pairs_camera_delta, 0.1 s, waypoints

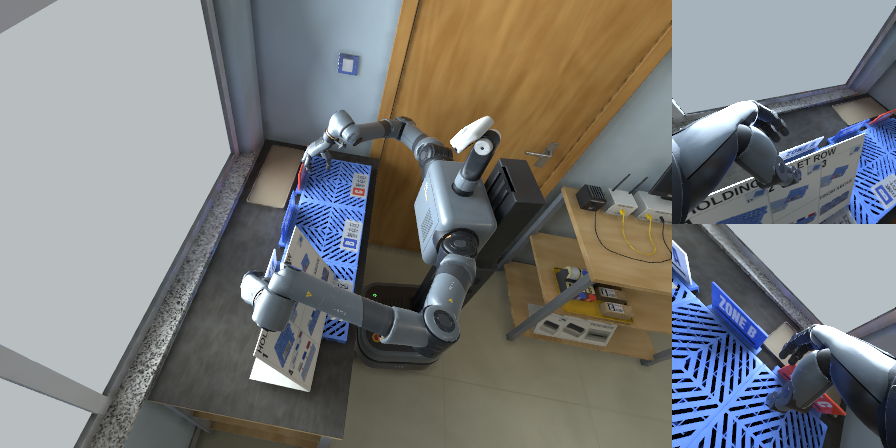R -69 -228 1409, 7 64 77, -100 8 2, 56, tips 17 10 124, 27 83 125, 6 83 124, -16 83 121. L -174 149 923, 26 2 96, 95 14 -26, 52, tips 17 -13 124, 27 -81 125, 6 -81 125, -16 -81 121. Base. Camera 1996, 8 -61 -79

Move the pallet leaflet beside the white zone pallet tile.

R: position x=+1 y=+0 z=-1 rotation rx=-0.1 ry=-0.6 rz=+0.5 grip=-1 thumb thumb_x=+0 thumb_y=+0 thumb_z=+0 index index_x=+0 index_y=+0 index_z=+0 ring ring_x=+0 ring_y=+0 ring_z=+0 | L: position x=+18 y=+0 z=-12 grip=+1 thumb thumb_x=+0 thumb_y=+1 thumb_z=+0 index index_x=+0 index_y=+0 index_z=+0 middle middle_x=+0 middle_y=+1 middle_z=+0 ring ring_x=+0 ring_y=+0 ring_z=+0 | base forward=+0 left=+0 turn_left=+0.0
